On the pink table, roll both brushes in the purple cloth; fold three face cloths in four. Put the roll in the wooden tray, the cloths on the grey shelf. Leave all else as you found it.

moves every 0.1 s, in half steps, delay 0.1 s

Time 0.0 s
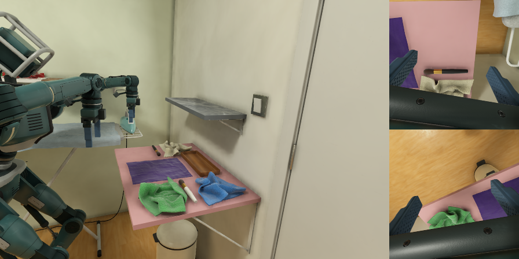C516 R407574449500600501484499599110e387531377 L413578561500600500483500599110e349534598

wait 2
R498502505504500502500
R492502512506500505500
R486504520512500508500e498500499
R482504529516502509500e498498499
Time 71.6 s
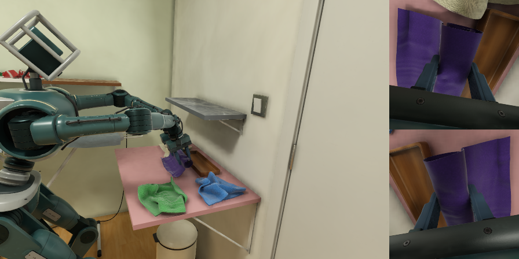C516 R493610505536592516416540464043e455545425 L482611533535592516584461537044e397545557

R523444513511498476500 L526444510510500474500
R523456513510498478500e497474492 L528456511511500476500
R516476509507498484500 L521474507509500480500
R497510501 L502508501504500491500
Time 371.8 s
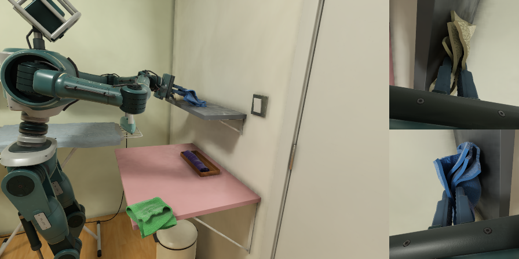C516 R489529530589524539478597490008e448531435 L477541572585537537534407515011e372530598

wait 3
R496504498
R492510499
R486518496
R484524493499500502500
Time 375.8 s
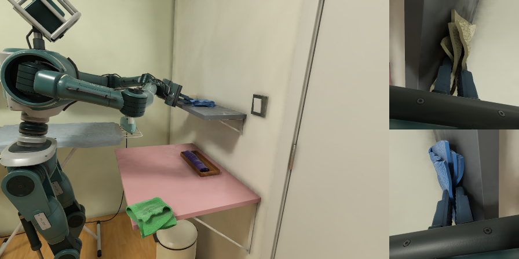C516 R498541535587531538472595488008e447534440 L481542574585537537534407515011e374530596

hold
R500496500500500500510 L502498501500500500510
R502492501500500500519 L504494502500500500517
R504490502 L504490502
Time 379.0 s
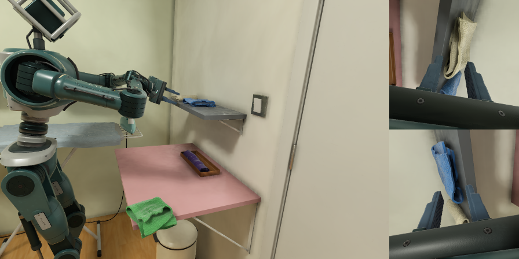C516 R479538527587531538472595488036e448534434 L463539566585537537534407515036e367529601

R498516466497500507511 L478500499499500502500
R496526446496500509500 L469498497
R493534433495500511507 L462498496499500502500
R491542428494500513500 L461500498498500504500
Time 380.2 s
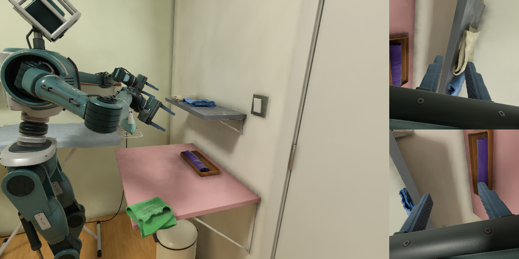C516 R473564488575554538453584475077e436537392 L446539566583542536538409517036e357528607

R485554441495492511505 L483502503498500504500
R484556442495492511500 L485500504
R484558442493492510505 L486500502499500502500
R483560444493490510500 L488502503499498502500
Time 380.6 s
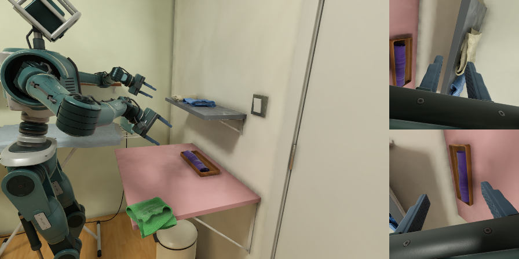C516 R470576476569561540448579468087e427535379 L443539566583544535540410517036e355528607

R482558448494490508505 L486502507499498502500
R482560448494492508500 L488502508499500502500
R481562450494492508506 L489500510499500502500
R477562454493492510500 L488500512499498502500
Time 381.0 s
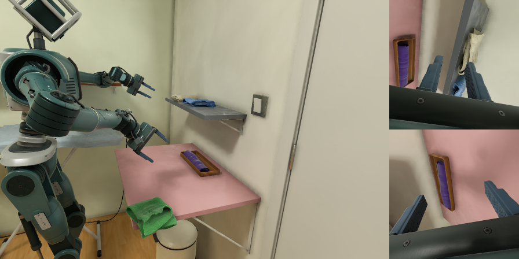C516 R467590464561567542445574462098e418531370 L441540565582546535542411518036e354528608

R476560456494492508500 L487500514499498502500
R479550464495494506500 L489502515
R484534477496496505500
R488516492497498503500
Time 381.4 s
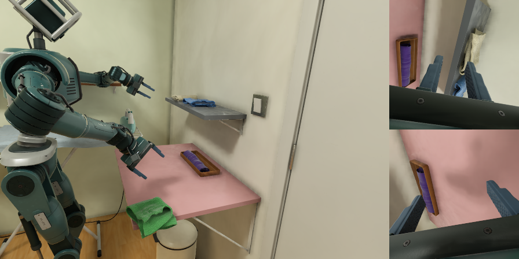C516 R464600456556571543443570457098e414530367 L441540565581547535543412518036e354528608

R492502503497498501503
R493496506498500499500
hold
hold
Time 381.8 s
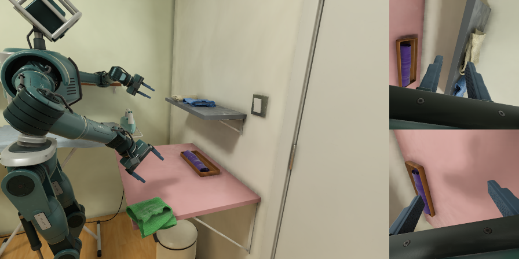C516 R463602455555572542443569456101e414530367 L441540565581547535543412518036e354528608

R495494506
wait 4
R493492506
R492490507
R490490508
R489490510
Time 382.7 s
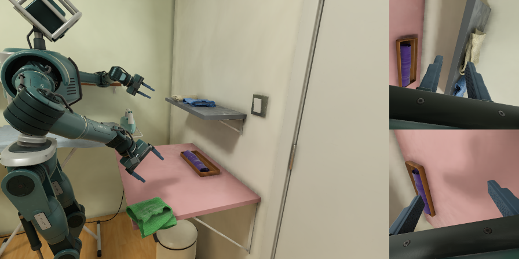C516 R463602455555572542443569456101e414530367 L441540565581547535543412518036e354528608

hold
hold
hold
B499499500
B497496500
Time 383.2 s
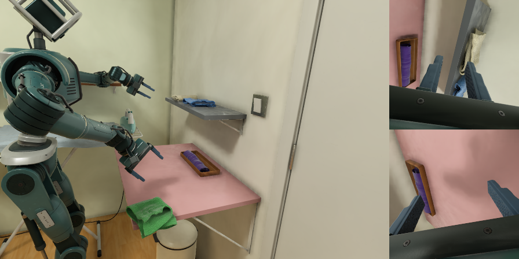C516 R463601455555572542443569456101e414530367 L441540565581547535543412518036e354528608

B495490500
B492483500
B488477500
L502498495499500502500 B486472499
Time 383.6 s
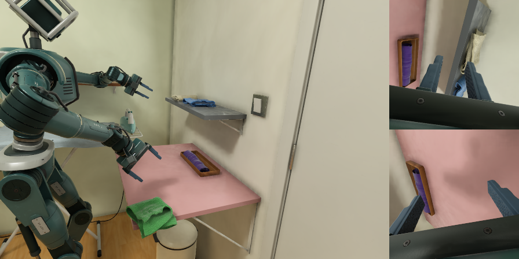C516 R461601450555572542443569456101e413530360 L438540561581546536543411519036e352528601

B484468499
B483466499
B482465499
L501500498 B482465500
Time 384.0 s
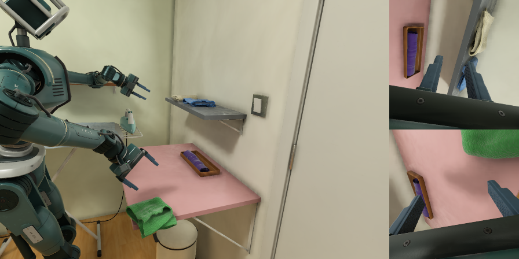C516 R460601433555572542443569456101e412530344 L437540544581547535543412519036e351527585

B482465500
B484468500
B485471500
B487475500
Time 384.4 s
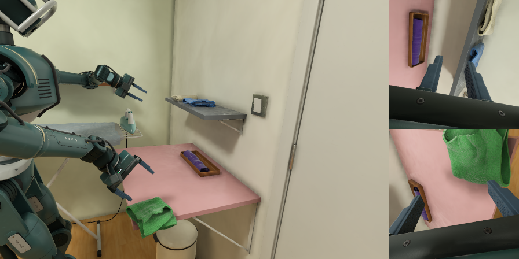C516 R459601418555572542443570456101e412530331 L437540529581547535543412519036e351527572

B489479500
B492485500
B495491500
hold
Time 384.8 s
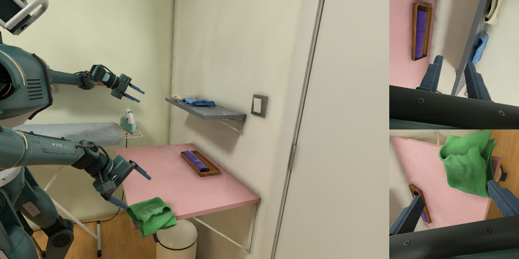C516 R459601409555572542443570456101e411530320 L436540519581547536543412519036e350527561

hold
hold
hold
hold
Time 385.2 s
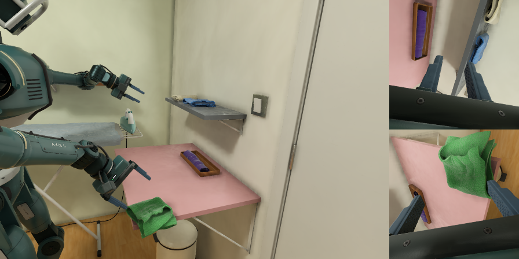C516 R459601409555572542443569456101e411530320 L436540520581547535543412519036e350527561

R500510500
R499524497501500498500
R497538497
R498546495503500499503
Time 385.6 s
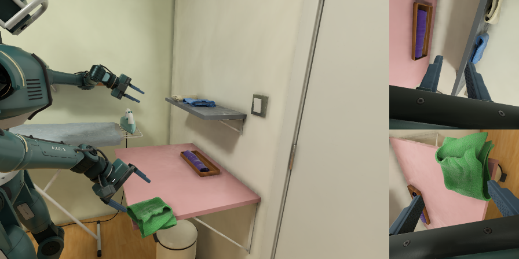C516 R458605409556571542444570456101e411532321 L436540520581547535543412519036e350527561

R497552497503500497500
R495554498
R496554498
R496554498
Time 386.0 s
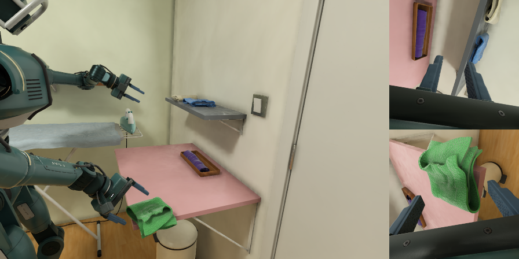C516 R458617408557570544445572458102e412538323 L436540520581547535543412519036e350527561

R496556498
R496554498500500500500
R497544501
R499534502
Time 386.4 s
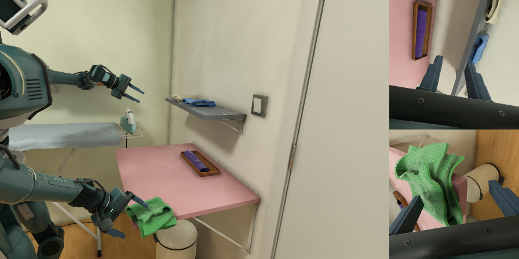C516 R457628408557570544445572458104e413544326 L436540520581547535543412519036e350527561

R500526500
R499520497
R498512499
R500506500500500500500
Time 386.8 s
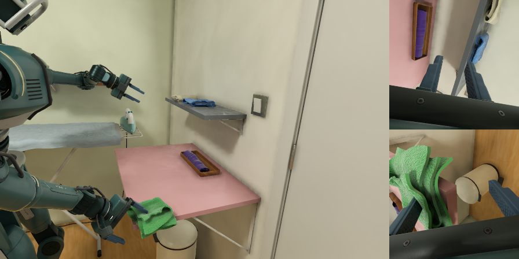C516 R457632408557569544445572458104e413547327 L436540520581547535543412519036e350527561

hold
hold
R497504503500502500500
R494504508501504498496
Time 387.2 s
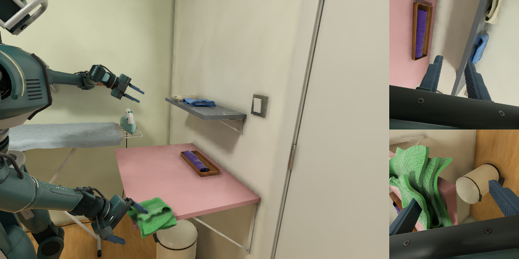C516 R457632408558568544445573459104e412548327 L436540520581547535543412519036e350527561

R490504517501508498500
R486504522501510498500
R482504525502510496500
R483504523503510497495e503522517
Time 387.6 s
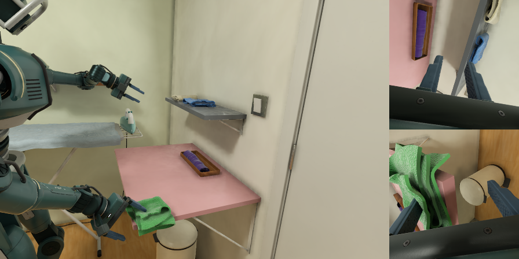C516 R455632412563566541445575464100e412552329 L436540520581547535543412519036e350527561

R483504523503510497500
R481504522502510496497
R480504524503510493500
R479504523504510491496
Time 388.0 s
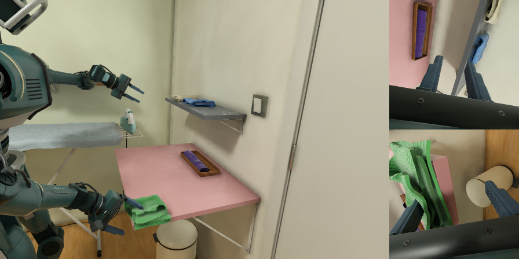C516 R452632417570561538447579471093e412558333 L436540520581547535543412519036e350527561

R479504521505510489500
R479504517505510489493
R477504512508510488500
R476506505508508486496
